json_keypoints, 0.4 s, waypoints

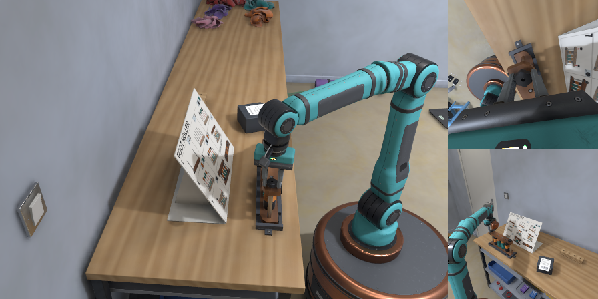R 408 463 1017, 0 0 -100, 99 16 0, 32. Base. Camera 178 1403 1824, 31 -75 -58, -93 -38 0
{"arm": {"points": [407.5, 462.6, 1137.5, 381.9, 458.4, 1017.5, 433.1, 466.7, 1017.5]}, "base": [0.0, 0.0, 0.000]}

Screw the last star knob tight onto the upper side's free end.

{"arm": {"points": [407.6, 462.8, 1138.0, 398.5, 467.0, 1018.0, 416.5, 458.3, 1018.0]}, "base": [0.1, -0.2, 0.000]}
